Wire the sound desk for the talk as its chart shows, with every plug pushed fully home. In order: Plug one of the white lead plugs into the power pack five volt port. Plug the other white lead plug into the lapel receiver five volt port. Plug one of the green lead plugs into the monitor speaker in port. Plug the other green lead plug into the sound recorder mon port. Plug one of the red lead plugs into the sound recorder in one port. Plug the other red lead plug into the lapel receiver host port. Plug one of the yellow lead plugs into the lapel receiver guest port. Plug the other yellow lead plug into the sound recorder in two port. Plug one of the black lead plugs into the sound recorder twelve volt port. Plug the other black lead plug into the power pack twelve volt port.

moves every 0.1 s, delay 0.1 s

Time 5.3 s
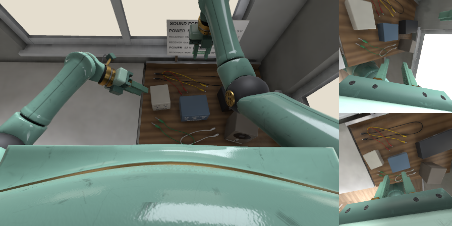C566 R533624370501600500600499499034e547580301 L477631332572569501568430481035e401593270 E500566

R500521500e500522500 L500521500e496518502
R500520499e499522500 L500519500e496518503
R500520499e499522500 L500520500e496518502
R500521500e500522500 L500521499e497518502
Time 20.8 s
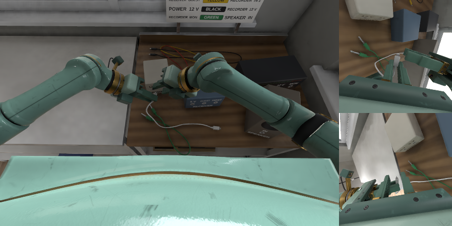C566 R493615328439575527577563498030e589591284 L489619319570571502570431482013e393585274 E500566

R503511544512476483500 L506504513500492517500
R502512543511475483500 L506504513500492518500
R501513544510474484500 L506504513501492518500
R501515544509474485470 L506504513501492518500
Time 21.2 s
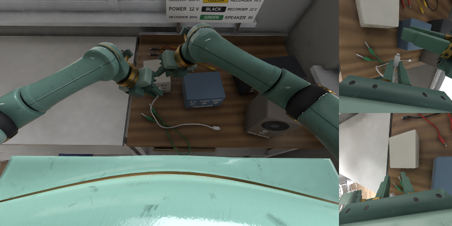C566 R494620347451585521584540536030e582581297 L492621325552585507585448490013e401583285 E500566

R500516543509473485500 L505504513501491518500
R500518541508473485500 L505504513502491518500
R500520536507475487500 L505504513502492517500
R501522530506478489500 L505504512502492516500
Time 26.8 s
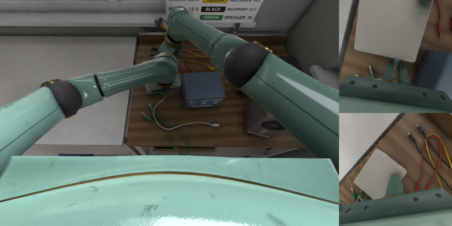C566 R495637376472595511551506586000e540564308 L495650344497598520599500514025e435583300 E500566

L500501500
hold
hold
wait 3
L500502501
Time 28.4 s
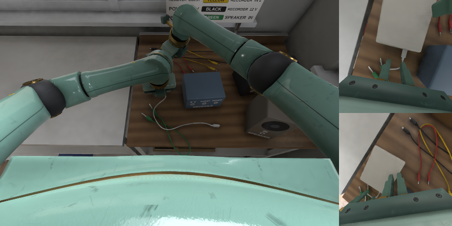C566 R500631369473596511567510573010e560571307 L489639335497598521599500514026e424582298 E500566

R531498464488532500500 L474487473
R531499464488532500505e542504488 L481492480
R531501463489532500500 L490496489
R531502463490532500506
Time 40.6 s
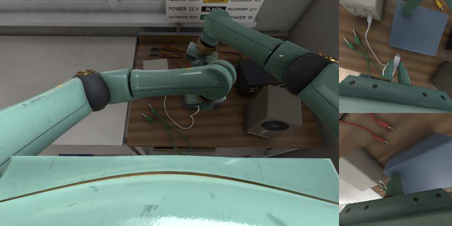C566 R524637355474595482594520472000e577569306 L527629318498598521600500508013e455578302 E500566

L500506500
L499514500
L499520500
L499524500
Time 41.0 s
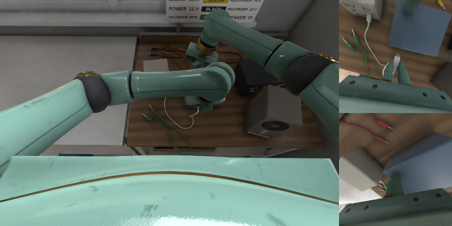C566 R524637355474595483594520472000e577569306 L526632318498598520600500508013e456579301 E500566

R500502500 L499526500
R500504500 L499527500
R500505500 L499523501
R500507500 L500520501
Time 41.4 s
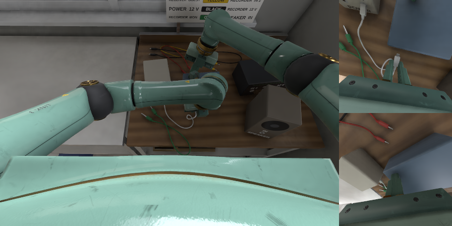C566 R524637355474595483594520472000e577569306 L526644319498598520600500508013e456584297 E500566

R500508500 L500513503
R500509500 L499509504
L499504504
hold
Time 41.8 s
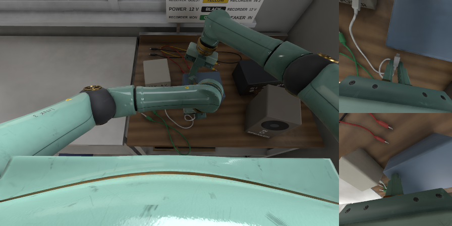C566 R524637356474595483594520472000e577570307 L526649320498598521600500508013e457585296 E500566

hold
L500500501
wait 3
L500501502
hold
hold
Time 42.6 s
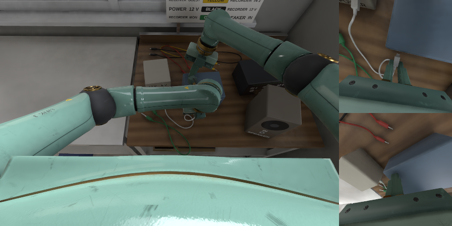C566 R524637356474595483594520472000e577569307 L526650320498598521600500508013e457585296 E500566

hold
L500500503
L500500506
L500500508
L500500508
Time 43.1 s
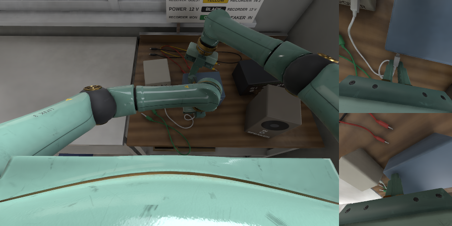C566 R524637356474595483594520472000e577569307 L526650321498598521600500508013e457585297 E500566

L500500508
L499499509
L499499510
R500509500499500500500 L499499510502500500500
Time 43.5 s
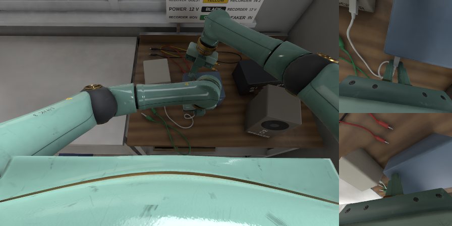C566 R524637356474595483594520472000e577570307 L526650323499598519600500508013e457584297 E500566

hold
hold
L500499509
hold
L500499510
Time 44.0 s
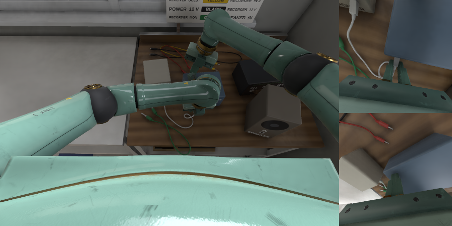C566 R524637356474595483594520472000e577569307 L526650323498598519600500508013e458584297 E500566

hold
hold
L500499507
hold
L500499508
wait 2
L499499504
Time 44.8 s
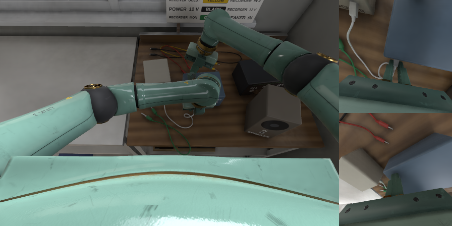C566 R524637356474595483594520472000e577569307 L526650324498598519600500508013e458584297 E500566

L499499500502501500513
hold
R500509500 L499499499
hold
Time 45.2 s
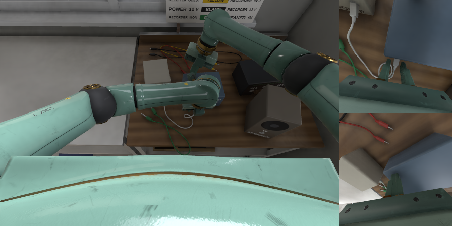C566 R524637356474595482594520472000e577569307 L526650324499598521600500507026e457584297 E500566

hold
hold
L500488500
L499474498
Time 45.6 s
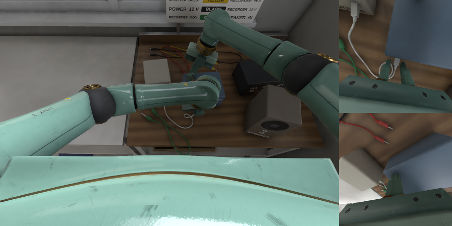C566 R524637355474595482594520472000e576569307 L525649323499598521600500507026e456584297 E500566

L495461498
L489455499
L478454504
L467460509e468481518
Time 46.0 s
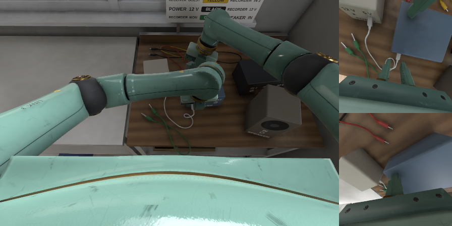C566 R524637356474595482594520472000e576569307 L522632322499598521600499507026e452581301 E500566

L457471515
R499507499 L451480519
R497499497501499500500 L448490522
R493489493503497500511 L446496523
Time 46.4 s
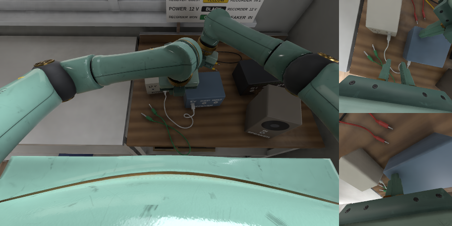C566 R524636355475595482594520472000e577569306 L504621328499598521600499507026e436574306 E500566

R481485484510490502500 L447500522
R470487475516483502510 L447501521
R463498468519479501500 L449503521e463500485
R461506467519478500510 L454503520
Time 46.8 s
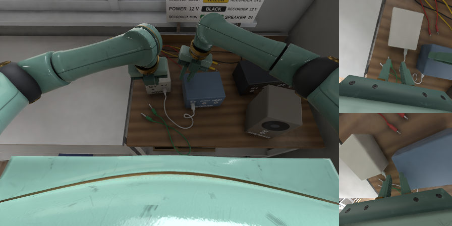C566 R514632347475597494597524492021e582570304 L482621337499598521600500507026e417572303 E500566

R461511467519478499500 L463503516
R462513468520478499500 L475501510
R462516468520478497500 L486501505
R464519469520479496500
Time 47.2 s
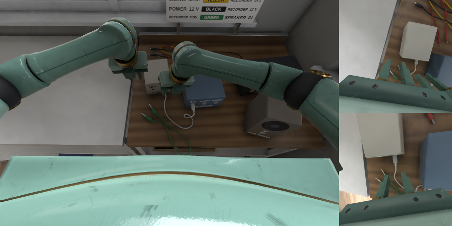C566 R498637334475596514593520530031e580577301 L469622343499598521600500507026e406572298 E500566

R468524474519480495500e477516493
R474527479517482495500
R484526487511488496500
R494522494505495498500
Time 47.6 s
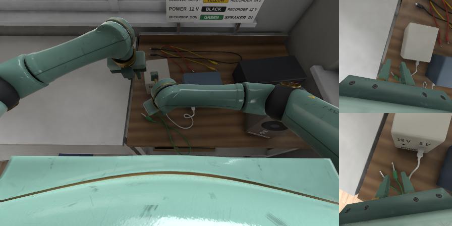C566 R485647323476592531582502558031e570584298 L468622343499598521600500507026e406572297 E500566

R500513498
R501504500
hold
hold
hold
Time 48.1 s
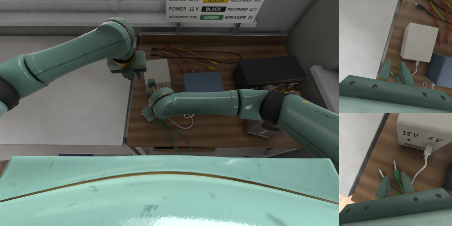C566 R485651323476591533580500560031e568586296 L468622343499598521600500507026e406572297 E500566

hold
L500499498
hold
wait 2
R500501500500500500497 L501500500
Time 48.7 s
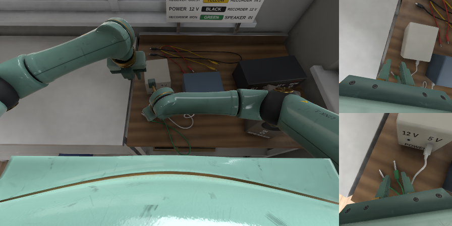C566 R485651323476591533580500559031e568586296 L468622343499598521600500507026e405572297 E500566

R500503500
R501505500500501500500
R501505499
R500505499
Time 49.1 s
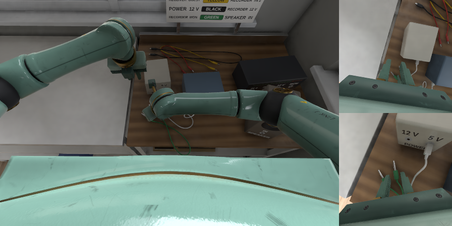C566 R485653323476591533581500559028e568587295 L468622343499598521600500507026e406572297 E500566

R500505500
R500505500500501500497
R500504500
R500504500
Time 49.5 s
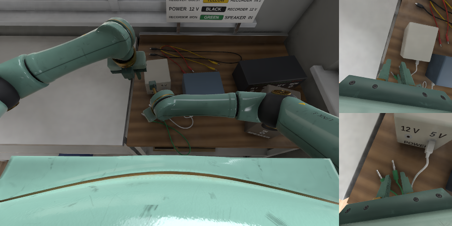C566 R485655323476592533581500558025e567588294 L468622343499598521600500507026e406572297 E500566

R500505499
R500505499
R500505499
R500505500
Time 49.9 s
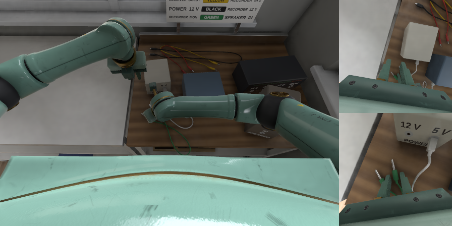C566 R485657323477591533581500558025e567588294 L468622343499598521600500507026e406572297 E500566

R500505500
R500500500
hold
hold
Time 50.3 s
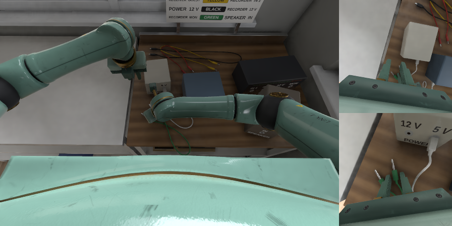C566 R485658323477591533581500558025e567589294 L468622343499598521600500507026e406572298 E500566

hold
hold
hold
R500500500500500500475
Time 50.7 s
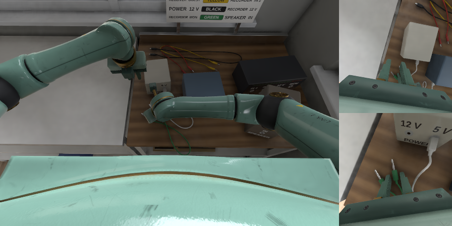C566 R485657323477591533581500558025e567589294 L468622343499598521600500507026e406572298 E500566

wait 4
R500500499
hold
hold
R501489499
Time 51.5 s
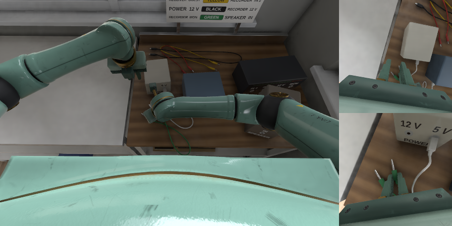C566 R485657323477591533581500558013e567589294 L468622343499598521600500507026e406572297 E500566

R502477498
R507466497
R513461495
R518460493e523485508
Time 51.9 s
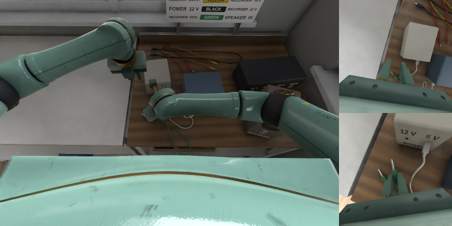C566 R487647322476591533581500558013e572585296 L468622343499598521600500507026e406572297 E500566

R520465492e523485507
R518473493500499500500
R514482494
R508491497
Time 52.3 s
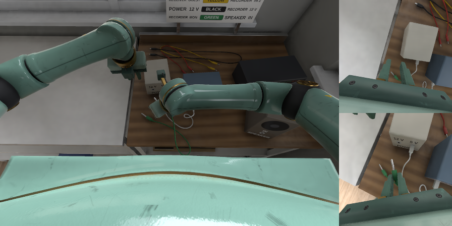C566 R494635319476591533581500558013e579581298 L468622343499598521600500507026e406572297 E500566

R502497499
hold
hold
B500500499
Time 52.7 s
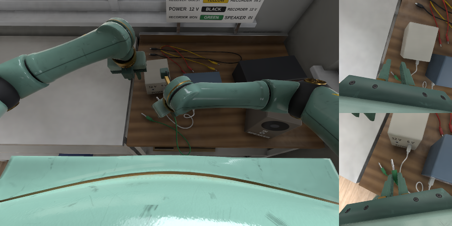C566 R496633318476591533581500559013e581580298 L468622343499598521600500507026e406572297 E500566

B499500491
B497500476
B494500459
B492500446
